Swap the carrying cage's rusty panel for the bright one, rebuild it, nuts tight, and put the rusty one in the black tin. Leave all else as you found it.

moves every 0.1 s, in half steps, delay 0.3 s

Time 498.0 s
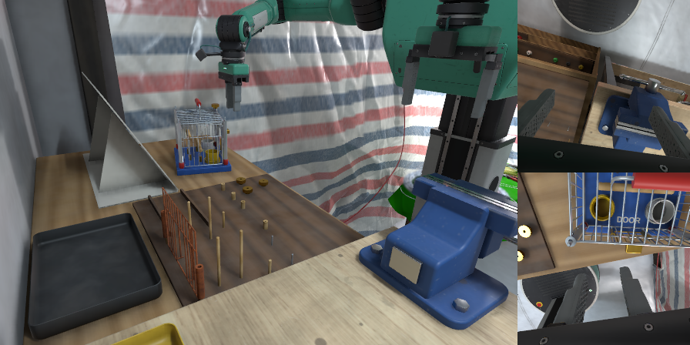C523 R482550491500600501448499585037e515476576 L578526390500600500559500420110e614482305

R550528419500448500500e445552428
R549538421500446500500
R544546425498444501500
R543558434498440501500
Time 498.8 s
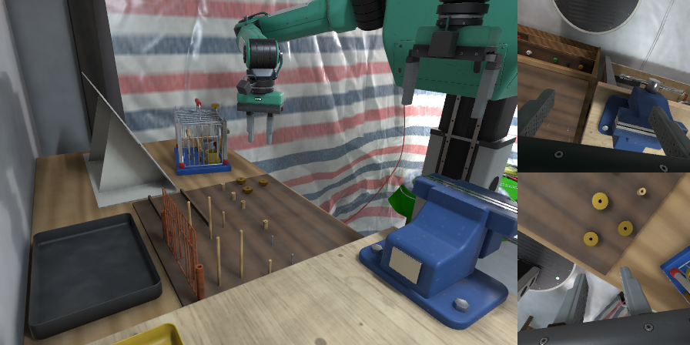C523 R502565456500600500402500521037e493499548 L578526390500600500559500420110e614482305

R502512499498492501500
R503500501
R503498501500500500500
hold
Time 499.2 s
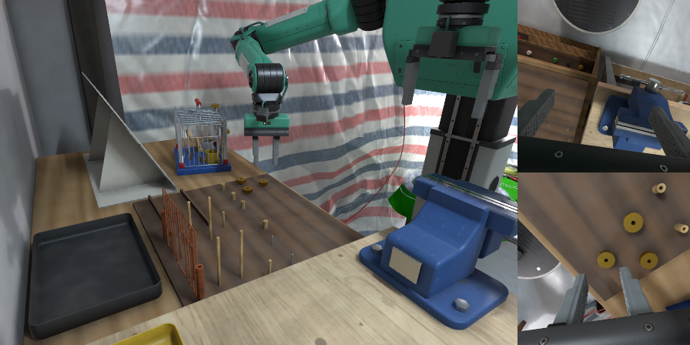C523 R505577451500600500400500494037e492506541 L578526390500600500559500420110e614482305

R502506499
R499522498
R499536498
R499542498500502500500
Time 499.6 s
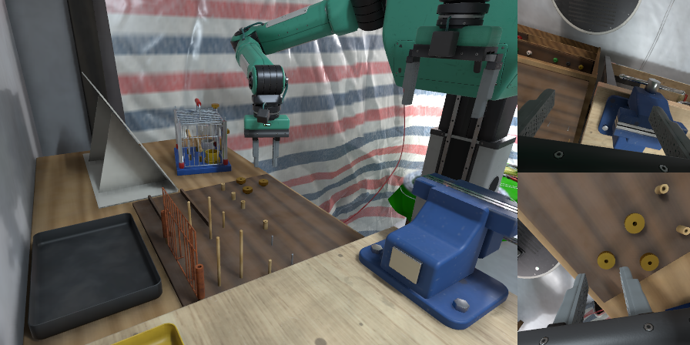C523 R505578451500600500400500493037e492506541 L578526390500600500559500420110e614482305

R501538497
R499532498
R502524499
R501510502501500502500
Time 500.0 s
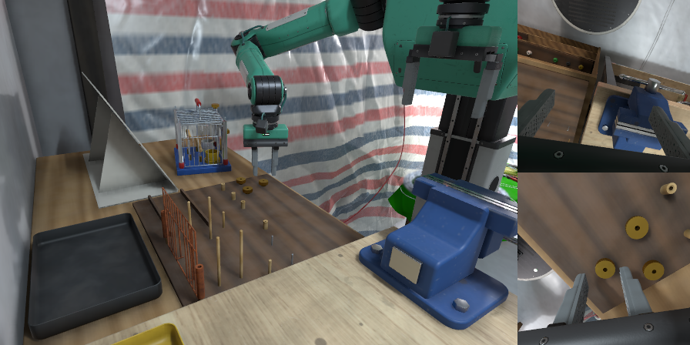C523 R504585450501600500400501493037e493509540 L578526390500600500559500420110e614482305

hold
hold
R504498499500500500480
hold
